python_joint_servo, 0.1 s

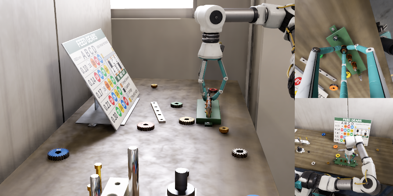R joints 29 116 0 117 -62 91 84, 405 -376 941, 1 0 -100, -50 86 0, 22, tips 0 -16 199, 15 9 199, -15 9 199. Torso joints 157. Base. Camera 429 957 1324, 14 -95 -28, -99 -15 -1
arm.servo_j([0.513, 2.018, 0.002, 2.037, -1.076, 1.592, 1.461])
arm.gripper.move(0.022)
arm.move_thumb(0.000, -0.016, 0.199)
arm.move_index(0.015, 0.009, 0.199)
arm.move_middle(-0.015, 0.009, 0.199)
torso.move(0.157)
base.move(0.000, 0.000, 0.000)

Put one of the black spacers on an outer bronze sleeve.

arm.servo_j([0.515, 2.002, -0.019, 2.053, -1.098, 1.576, 1.470])
arm.gripper.move(0.007)
arm.move_thumb(0.000, -0.008, 0.197)
arm.move_index(0.001, 0.002, 0.194)
arm.move_middle(0.000, 0.002, 0.194)
